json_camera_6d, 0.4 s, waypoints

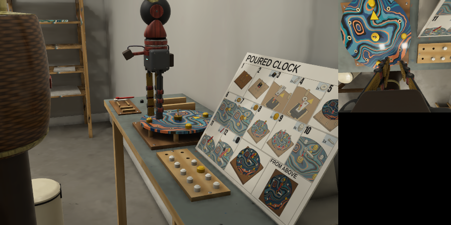R -35 -6 1028, 1 96 27, 31 26 -91, 31. Base. Camera 369, -1 -96 -27
{"arm": {"position": [-0.035, -0.006, 1.028], "rotation": [0.950, -0.092, 0.300, 0.313, 0.258, -0.914], "gripper": 0.031}, "base": [0.000, 0.000, 0.000]}

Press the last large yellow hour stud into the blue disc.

{"arm": {"position": [0.037, 0.053, 0.890], "rotation": [0.950, -0.091, 0.300, 0.313, 0.253, -0.915], "gripper": 0.031}, "base": [0.000, 0.000, 0.000]}
